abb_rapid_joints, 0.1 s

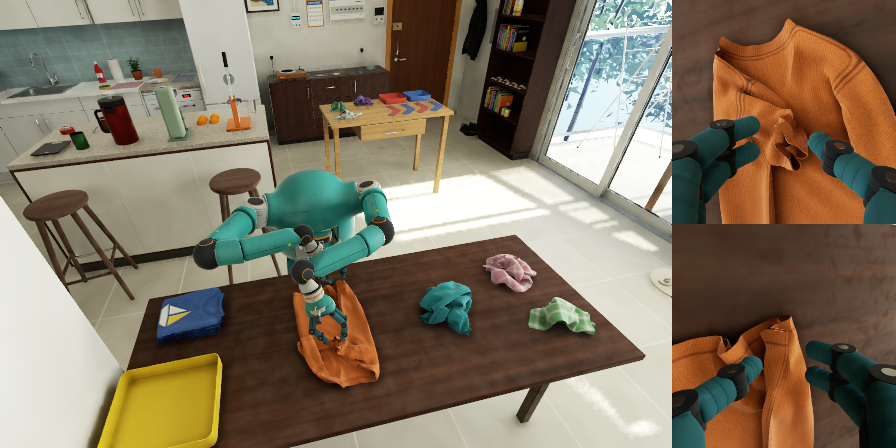R joints 123 57 -74 132 94 -62 14, 356 31 69, 0 43 -90, 0 90 43, 34, tips 0 -26 145, 12 25 147, -12 25 147. L joints 131 24 -81 65 -103 98 -34, 622 -30 81, 32 26 -91, -16 -93 -32, 38, tips 0 29 146, 12 -27 147, -12 -27 146. Torso joints 313. Base. Camera 1272 -115 959, -81 14 -58, 20 98 -5
T_ROB_R: MoveAbsJ [123.3,57.3,-74.2,132.0,94.2,-62.3,13.7], vmax, fine, tool0;
T_ROB_R: g_MoveTo 33.9;
T_ROB_R: Set_thumb [0.0,-26.1,145.3];
T_ROB_R: Set_index [11.5,25.1,146.6];
T_ROB_R: Set_middle [-11.5,24.6,146.7];
T_ROB_L: MoveAbsJ [131.4,24.0,-81.0,65.2,-102.6,97.5,-34.4], vmax, fine, tool0;
T_ROB_L: g_MoveTo 38.4;
T_ROB_L: Set_thumb [0.0,28.5,145.7];
T_ROB_L: Set_index [11.5,-27.0,146.8];
T_ROB_L: Set_middle [-11.5,-27.0,146.5];
Set_torso [312.9];
Set_base [0.0,0.0,0.0];

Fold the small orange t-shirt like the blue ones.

T_ROB_R: MoveAbsJ [128.7,50.2,-76.3,126.6,98.1,-70.5,15.4], vmax, fine, tool0;
T_ROB_R: g_MoveTo 31.8;
T_ROB_R: Set_thumb [0.0,-25.4,145.3];
T_ROB_R: Set_index [11.5,24.3,146.6];
T_ROB_R: Set_middle [-11.5,23.9,146.7];
T_ROB_L: MoveAbsJ [130.5,26.4,-80.0,68.0,-102.1,96.0,-34.8], vmax, fine, tool0;
T_ROB_L: g_MoveTo 44.2;
T_ROB_L: Set_thumb [0.0,31.5,145.6];
T_ROB_L: Set_index [11.5,-30.1,146.7];
T_ROB_L: Set_middle [-11.5,-29.6,146.4];
Set_base [-0.2,-0.2,0.0];
